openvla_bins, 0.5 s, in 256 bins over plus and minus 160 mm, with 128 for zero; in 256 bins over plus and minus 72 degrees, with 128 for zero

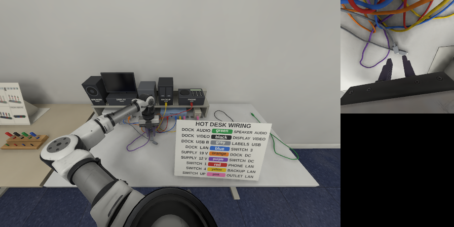R -118 128 698, 2 87 49, 100 -6 6, 28. Base. Head 0 43. Camera 639, 0 -73 -68

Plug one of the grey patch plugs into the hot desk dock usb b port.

128 135 140 134 126 128 65 128 128 128 128 128
